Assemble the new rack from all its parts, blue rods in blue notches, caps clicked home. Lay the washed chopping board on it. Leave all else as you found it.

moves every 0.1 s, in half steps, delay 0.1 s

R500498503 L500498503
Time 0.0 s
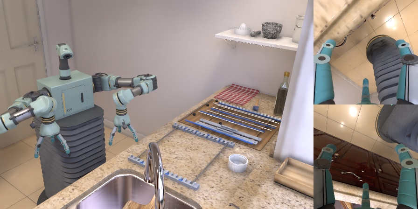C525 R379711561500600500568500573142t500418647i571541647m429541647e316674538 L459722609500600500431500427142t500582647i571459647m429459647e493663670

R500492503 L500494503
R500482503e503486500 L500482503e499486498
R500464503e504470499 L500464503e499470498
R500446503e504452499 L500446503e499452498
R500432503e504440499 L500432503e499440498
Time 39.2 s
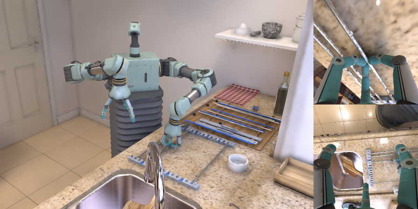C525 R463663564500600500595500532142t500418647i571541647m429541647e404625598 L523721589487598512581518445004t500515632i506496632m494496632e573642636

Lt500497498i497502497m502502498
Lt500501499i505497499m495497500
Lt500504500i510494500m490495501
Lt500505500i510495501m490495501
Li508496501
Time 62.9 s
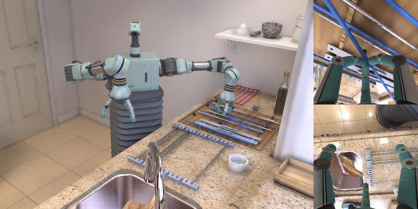C525 R464663564500600500595500532142t500418647i571541647m429541647e405625598 L604705653488599489593515534003t500515632i506496632m494496632e614652730

L362496409500542490500e496422351
L362496409500542490500e484428338
L362498409498542491500e471438331
L362496409500542493500e458446328
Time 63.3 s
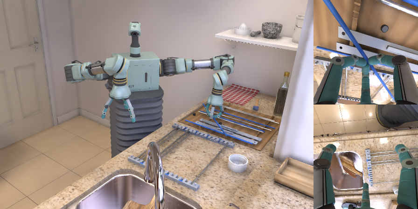C525 R464663564500600500595500532142t500418647i571541647m429541647e404625598 L584705639491599493599510513003t500515632i506496632m494496632e615640709

L362496409501542492500e445452327
L362496409501542492500e433460327
L362498409501542492500e421468331
L362498409500542490500e407472337
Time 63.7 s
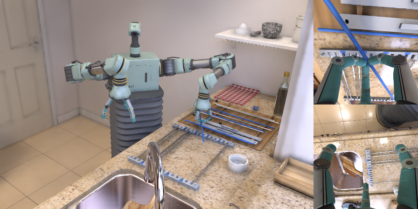C525 R464663564500600500595500532142t500418647i571541647m429541647e405625598 L565705625495600495600505491003t500515632i506496632m494496632e608632684

L362498409500542490500e395476344
L362498409500542490500
L362496409501544492500
L362498409501542492500
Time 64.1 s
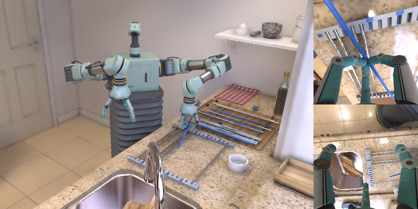C525 R463663564500600500595500532142t500418647i571541647m429541647e404625598 L545705610499600497595500470003t500515632i506496632m494496632e594628660

L366510411501542492500
L375528420500538493500
L408552442500528493500
L443564466498518497500
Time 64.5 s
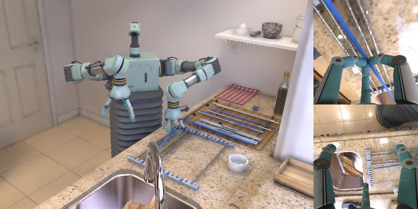C525 R463663564500600500595500532142t500418647i571541647m429541647e404625598 L525707596503600498587496450003t500515632i506496632m494496632e575627641

L475554487
hold
hold
hold
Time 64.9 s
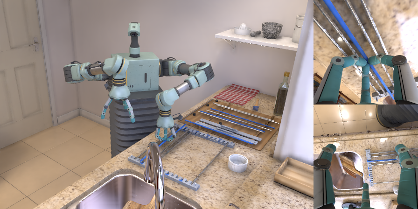C525 R463663564500600500595500532142t500418647i571541647m429541647e404625598 L518715592504600497582495444003t500515632i506496632m494496632e568633635

hold
hold
L501498502
hold
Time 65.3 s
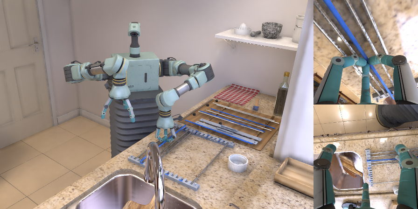C525 R463663564500600500595500532142t500418647i571541647m429541647e404625598 L518716592504600497582495443003t500515632i506496632m494496632e568633635

L504500502
hold
L504498502
L502498503
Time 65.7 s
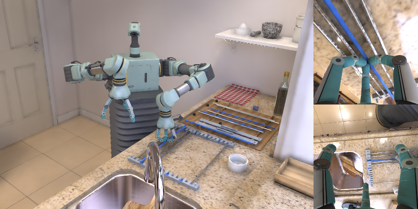C525 R463663564500600500595500532142t500418647i571541647m429541647e404625598 L518716592504600497582495444003t500515632i506496632m494496632e568633635

hold
hold
L505506514498498501500
L510514520497496502500
L511518521
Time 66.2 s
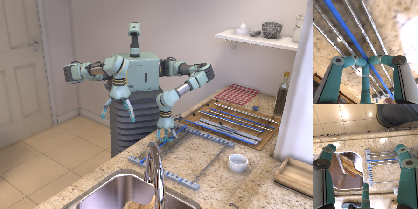C525 R463663564500600500595500532142t500418647i571541647m429541647e404625598 L519716592504600497582495444003t500515632i506496632m494496632e569634635

L508516514
L502510506
L497506500
L496506498
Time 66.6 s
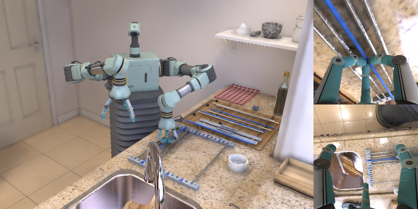C525 R463663564500600500595500532142t500418647i571541647m429541647e404625598 L520719594503600495583495445003t500515632i506496632m494496632e571635636

L496506498498500501500
L498504501
L500502503497500502500
hold
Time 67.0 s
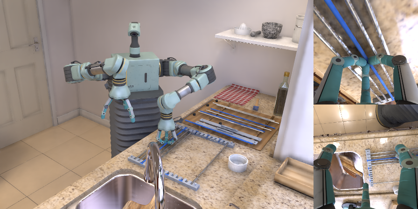C525 R463663564500600500595500532142t500418647i571541647m429541647e404625598 L519720593503600495583495445003t500515632i506496632m494496632e571636636

hold
hold
hold
Lt500497498i498501497m503502496
Lt500501500i505497500m495497499
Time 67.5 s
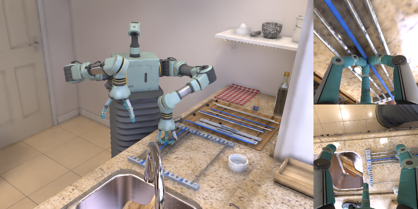C525 R463663564500600500595500532142t500418647i571541647m429541647e404625598 L519720593502600494583495445003t500515632i506496632m494496632e571637636

Lt500504501i510494501m490494500
Lt500505501i511494501m490495501
Li511494502m492496501
Li509495502m496498501
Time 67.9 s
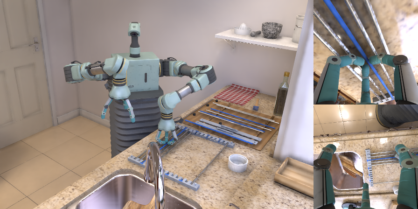C525 R463663564500600500595500532142t500418647i571541647m429541647e404625598 L519720593502600494583495445016t500518632i512493631m487492632e571637636

Li507496502
L501496504
L501474504
L505448506i503497503
